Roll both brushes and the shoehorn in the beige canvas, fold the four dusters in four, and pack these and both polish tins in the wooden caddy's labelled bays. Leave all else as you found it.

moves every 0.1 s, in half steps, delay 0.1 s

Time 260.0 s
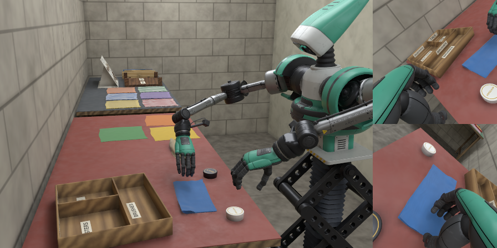C517 R502652588500600500517500401042t515520624i521576625m504577625r487577622l472579610e553587668 L545618490487597520597517482042t515481624i521425625m504425625r488424622l472422609e649539461

R501526496500502500500e499504494
R501526496
R503524496t500499500
R503520496
R500514498
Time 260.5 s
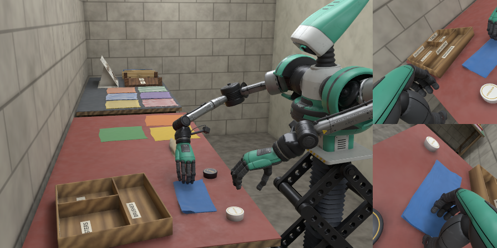C517 R503658587500600500516500401044t515518624i521576625m504577625r487577622l472579610e553589666 L545618490487597520597517482042t515481624i521425625m504425625r488424622l472422609e649539461

hold
hold
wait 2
R500500500
R500502500
R500504500
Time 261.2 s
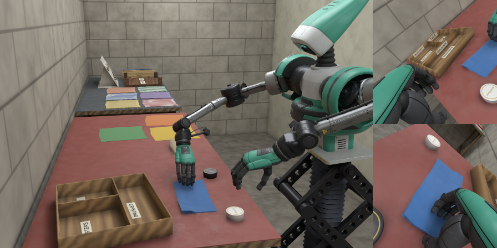C517 R503659587500600500516500401044t515517624i521576625m504577625r487577622l472579610e553590666 L545618490487597520597517482042t515481624i521425625m504425625r488424622l472422609e649539461

R500504500
R500506500
R500506500
R500504500
hold
hold
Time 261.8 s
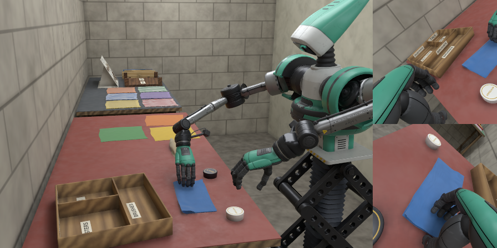C517 R503660586500600500516500401044t515517624i521576625m504576625r487577622l472579610e553590666 L545618490487597520597517482042t515481624i521425625m504425625r488424622l472422609e649539461

R500506502498500500500
R500506502494500499500i500501501
R502504502494500499500t500502500i500500501m500500501r500495500l500496500
R502506500496500499500t500510499i500495500m500498500r500494500l500494500
R501506496t501517497i500491498m500495499
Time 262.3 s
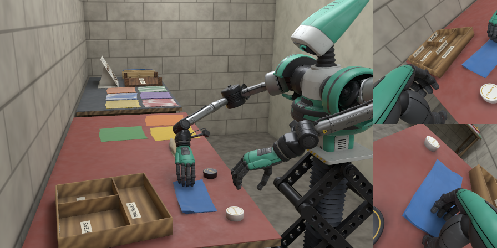C517 R503660587500600496516496401043t515518624i521575626m504576626r487573622l472576610e554591666 L545618491487597520597517482042t515481624i521425625m504425625r488424622l472422609e649539461

R501506494t502526494i499487497m500493498r500497500l500496500
R501506494t502518496m500494499r500497500l500496500
R501502496t501515496i500491498m500493499r500495500l500495500 L500500500
R501502496t501509497i500492498m500493499r500494500l500495500
R501504496t501508498i500494499m500494499r500495500l500495500
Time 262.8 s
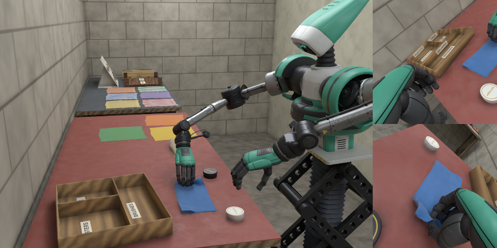C517 R503661585501600496516496401004t517544618i521561623m504566623r487566622l472568610e554592665 L545618490487597520597517482042t515481624i521425625m504425625r488424622l472422609e649539461

R501504496i500494499m500495499r500496500l500496500
R501504496t501506498i500493499m500496500r500497500l500496500
R503504495t501507497m500496500r500497500l500497500
R503504495t501509497i500492498m500496500r500497500l500497500
R501506494r500497500l500497500
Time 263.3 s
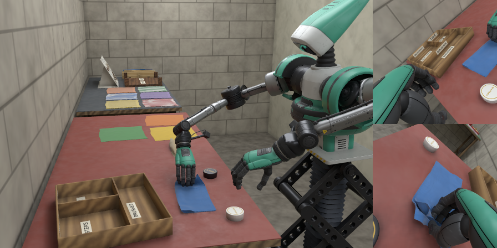C517 R503661584500600495516495401001t517544619i521559623m504560623r487561622l472563610e553592665 L545618491487597520597517482042t515481624i521425625m504425625r488424622l472422609e649539461

R501504494t501510496i499491497m501496499r500497500
R503504495t500511496r500497500l501498500
R503506495i499490497
R501504494l500498500
R501504494t501511496i500489497m500496500r500499500
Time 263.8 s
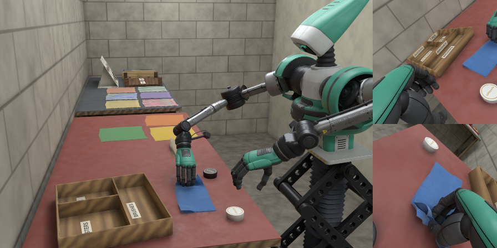C517 R503661582501600495516495401000t517545620i520559624m505559623r487557622l473559610e553592664 L545618491487597520597517482042t515481624i521425625m504425625r488424622l472422609e649539461

R501506494t501512495m500496499
R503506495i500488496r500499500l500499500
R503506496t501513494m500496498r500498500l500499500
R502504498
hold
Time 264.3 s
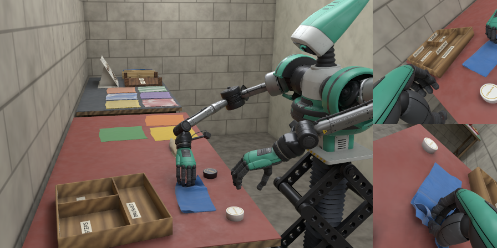C517 R504661581501600495516495401000t517544620i521559625m504558624r487555622l472558610e553592663 L545618491487597520597517482042t515481624i521425625m504425625r488424622l472422609e649539461

R500506500i499488496
hold
Rl501499500
hold
Rt501514495m500495499
hold
R500498500t501514494i499487495
R500496498502500500500t501515493i499486495r500499500l500499500
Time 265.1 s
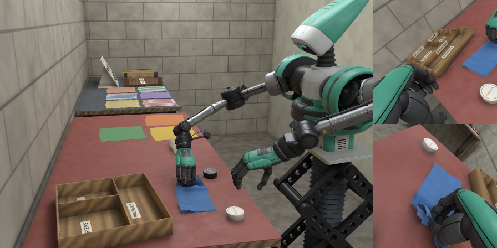C517 R504660581501600495516495401000t517545621i521560625m504557625r487555622l473557610e553592663 L545618491487597520597517482042t515481624i521425625m504425625r488424622l472422609e649539461

R501490494504500501500m500494497r500498500
R502476492506500501500
R502468490506500501500l500499500
R503464486506500501500
R503464484506500501500i500485495
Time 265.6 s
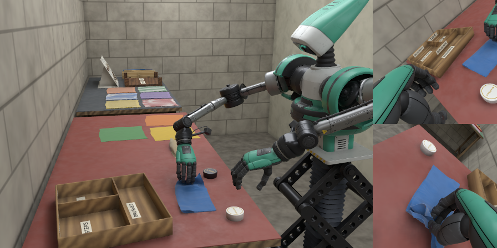C517 R504654579500600500516500401000t517545621i520559625m504557624r487553622l473555610e551589663 L545618491487597520597517482042t515481624i521425625m504425625r488424622l472422609e649539461

R503468484508500502500
R504474480508500502500t501516493
R505478475508500502500
R507480467508500500500l500499500
R506482460508500500500i498485494m501494498r500499500
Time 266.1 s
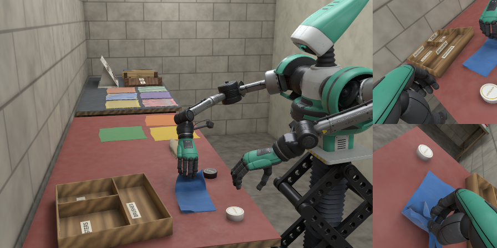C517 R505647573499600507516508402000t517544621i522559626m504557624r487553622l473555610e548585658 L545618491487597520597517482042t515481624i521425625m504425625r488424622l472422609e649539461

R507484456510500502500e483480462
R509484455510500502500
R510488453508500502500
R507492455508500502500i500484494
R506496458508500502500
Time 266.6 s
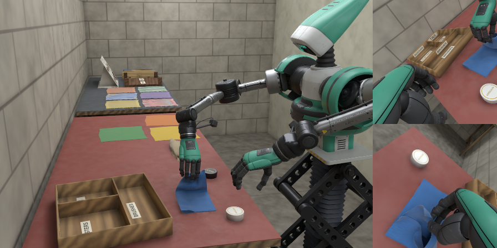C517 R507644561498599516516516403000t517544622i521559626m505556625r487552622l473554610e544581646 L545618491487597520597517482042t515481624i521425625m504425625r488424622l472422609e649539461

R508502463508500502500
R508508463508500502500t501517492
R506510462506500501500
R505514464506500501500
R506516469506500501500
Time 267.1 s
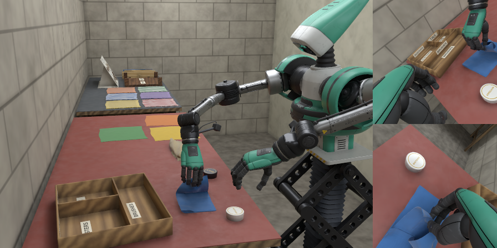C517 R508646551497597523516523404000t517544622i522559626m505556625r487552622l473554610e544581634 L545618490487597520597517482042t515481624i521425625m504425625r488424622l472422609e649539461

R506518471505500503500
R505518475507500504500
R504516478506500501500
R504516482504500501500
R503520486e503500474
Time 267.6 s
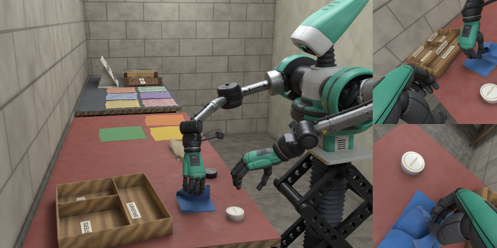C517 R509651544495596528515529405000t517544622i522559626m505556625r487552622l473554610e545582625 L545618490487597520597517482042t515481624i521425625m504425625r488424622l472422609e649539461

R503522486502500500500
R500520488502500500500
R502520488502500500500
R502516492
R501512494502500500500
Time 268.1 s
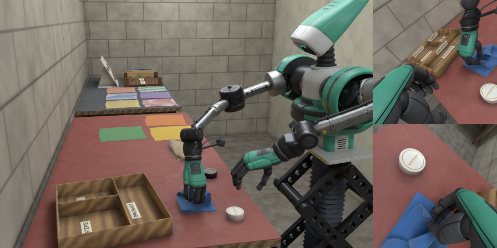C517 R510656541495595530515531406000t517544622i522559626m505556625r487552622l473554610e547584619 L545618490487597520597517482042t515481624i521425625m504425625r488424622l472422609e649539461

R500506498
hold
hold
hold
R500494502
R499488504498500500500
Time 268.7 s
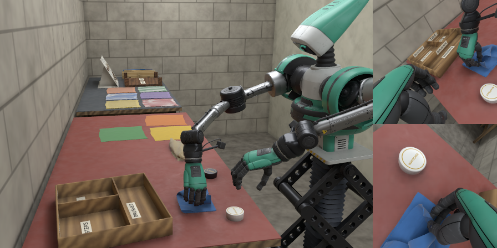C517 R510657541495595531515531406000t517544622i522559626m505556625r487552622l473554610e547584618 L545618490487597520597517482042t515481624i521425625m504425625r488424622l472422609e649539461

R498480508496500501500
R500474512494500501500
R497470516494500499500
R496468518494500499500
R496470518494500499500
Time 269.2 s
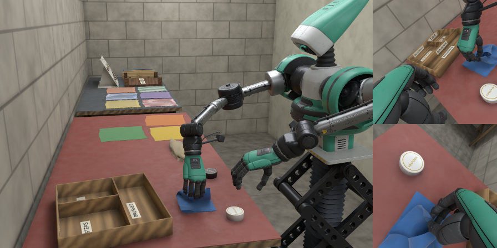C517 R509650544495596526515526405000t517544622i522559626m505556625r487552622l473554610e545582626 L545618491487597520597517482042t515481624i521425625m504425625r488424622l472422609e649539461

R498472520494500499500
R497474524495500497500
R494476527492500498500
R494478531490500498500
R495478536490500498500
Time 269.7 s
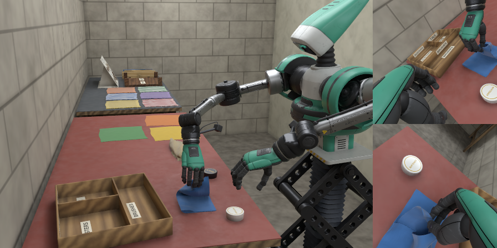C517 R508643551496598519516519403000t517544622i522559626m505556625r487552622l473554610e544581637 L545618490487597520597517482042t515481624i521425625m504425625r488424622l472422609e649539461

R494480538492500498500e501492547
R494482540492500498500e501492545
R494486540490500498500
R494492538491500496500
R495498536493500496500
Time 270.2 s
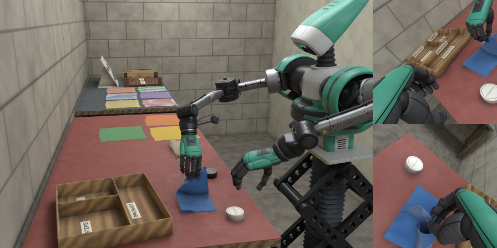C517 R507639561498599510516510402000t517544622i522559626m505556625r487552622l473554610e545580649 L545618491487597520597517482042t515481624i521425625m504425625r488424622l472422609e649539461

R495502536492500498500
R493504533490500498500
R495506534490500498500
R495508534492500498500
R495510534492500498500
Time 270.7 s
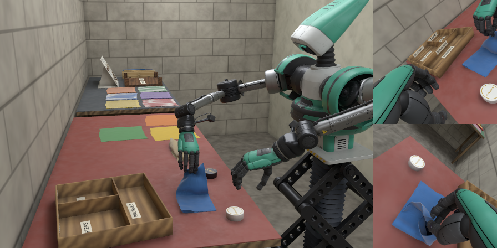C517 R505640570499600502516502401000t517544622i522559626m505556625r487552622l473554610e548583659 L545618491487597520597517482042t515481624i521425625m504425625r488424622l472422609e649539461

R496512532492500498500
R496512530492500498500
R495510525490500498500
R495512524490500498500
R496514522492500498500e509504516
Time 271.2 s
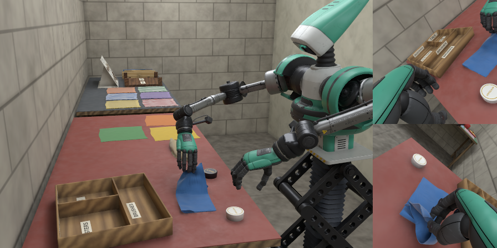C517 R504644577501600493516493401000t517544622i522559626m505556625r487552622l473554610e552587665 L545618491487597520597517482042t515481624i521425625m504425625r488424622l472422609e649539461

R498516522494500499500
R498516520494500499500
R496520520494500499500
R496522518494500499500
R497520516492500498500
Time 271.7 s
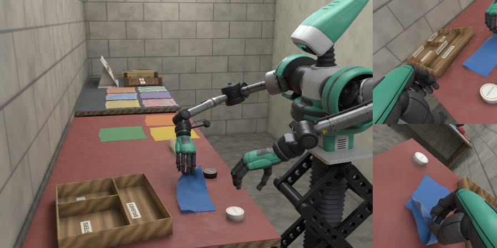C517 R503649582502599487516487402000t517544622i522559626m505556625r487552622l473554610e554589668 L545618491487597520597517482042t515481624i521425625m504425625r488424622l472422609e649539461

R497518514494500499500
R498516512496500501500
R500512508496500499500
R501506506
R499502504
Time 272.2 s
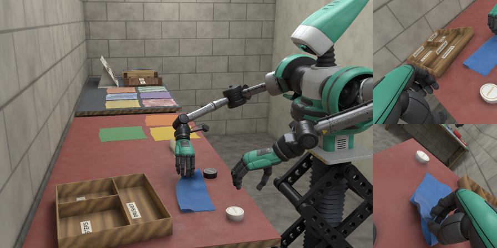C517 R503653585503599483515483403000t517544622i522559626m505556625r487552622l473554610e556592669 L545618491487597520597517482042t515481624i521425625m504425625r488424622l472422609e649539461

hold
hold
hold
R498496498
R496492497501498496500
R493488496502498492500
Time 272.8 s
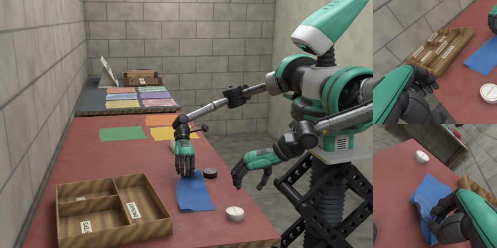C517 R502652585504599483516483403000t517544622i522559626m505556625r487552622l473554610e555592668 L545618491487597520597517482042t515481624i521425625m504425625r488424622l472422609e649539461

R489484496504498489500
R487482495505498487500
R487484493505496487500
R485484495507496487500
R485488495507498487500
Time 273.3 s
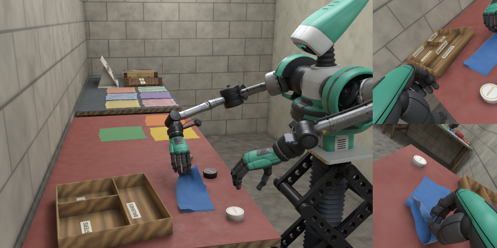C517 R499648584516598488517485402000t517544622i522559626m505556625r487552622l473554610e551590660 L545618491487597520597517482042t515481624i521425625m504425625r488424622l472422609e649539461

R485490493504498489500
R485494493504498489500
R483494494507498487500
R481496494507498487500
R479498492507498487500
